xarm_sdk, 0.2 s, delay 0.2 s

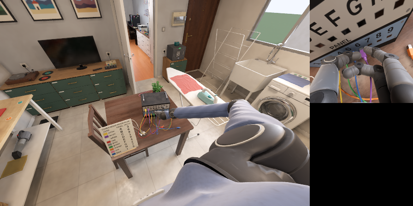R 764 -513 821, 65 -26 -71, -65 -68 -35, 0, tips 0 -12 166, 15 14 177, -15 -25 119. Base. Camera 123 -54 1737, 61 -39 -69, -54 -84 0
arm.set_servo_cartesian([764.2, -512.8, 820.9, -154.1, -37.4, -60.4])
arm.set_gripper_position(0)
arm.move_thumb(0.0, -11.5, 166.5)
arm.move_index(15.2, 14.3, 176.6)
arm.move_middle(-15.2, -25.3, 118.9)
base.move(0.0, 0.0, 0.0)

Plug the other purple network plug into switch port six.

arm.set_servo_cartesian([767.1, -514.5, 821.2, -156.0, -38.8, -59.7])
arm.move_thumb(0.0, -2.9, 161.7)
arm.move_index(14.2, -1.1, 170.6)
arm.move_middle(-15.2, -25.3, 118.7)
